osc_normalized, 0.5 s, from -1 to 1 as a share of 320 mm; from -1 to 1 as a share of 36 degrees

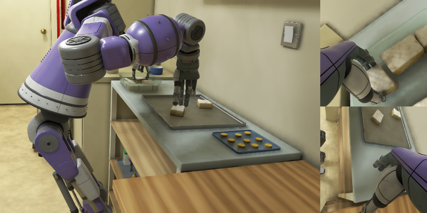R 236 -382 178, -15 -21 -97, 56 79 -26, 96, tips 15 -12 123, 23 106 124, 6 106 125, -10 40 66. L 392 574 40, 0 0 -100, -100 -7 0, 57, tips 15 -11 125, 24 -83 125, 6 -83 125, -10 -43 56. Base. Camera -140 -1239 441, 33 90 -29, 94 -32 7

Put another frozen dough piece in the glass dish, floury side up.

[0.000, 0.000, 0.000, 0.000, 0.000, 0.000, -1.00, 0.000, 0.000, 0.000, 0.000, 0.000, 0.000, 0.000, 0.000, 0.000, 0.000, 0.000, 0.000, -0.002, 0.000, -0.014, 0.000, 0.000, 0.000, -0.32, -0.003, 0.060, 0.004, 0.002, -0.038, 0.002, 0.001, -0.031, 0.003, 0.000, 0.000, 0.000, 0.000, 0.000, 0.000]
